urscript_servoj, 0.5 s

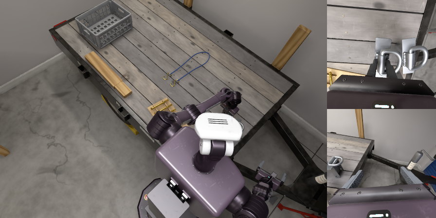R joints -30 42 -15 119 19 -22 19, 481 -269 1028, 91 3 -40, 12 -97 21, 110. L joints 45 1 -12 35 -42 -76 47, 626 146 915, 0 0 -100, -2 -100 0, 24. Torso joints 911. Base. Camera -204 -35 2246, 36 33 -88, 73 -69 4
servoj([-0.5242, 0.7345, -0.2577, 2.0791, 0.3339, -0.3797, 0.3342]) # right
rq_move(0) # right
servoj([0.7864, 0.0208, -0.2029, 0.6191, -0.7315, -1.3293, 0.8264]) # left
rq_move(199) # left
set_torso([0.911])
set_base([0.000, 0.000, 0.0000])

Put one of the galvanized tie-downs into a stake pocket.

servoj([-0.5271, 0.7348, -0.2574, 2.0792, 0.3357, -0.3767, 0.3340]) # right
servoj([0.7730, 0.0163, -0.1754, 0.6676, -0.7659, -1.3730, 0.8508]) # left
rq_move(255) # left
set_base([0.000, 0.000, -0.0001])
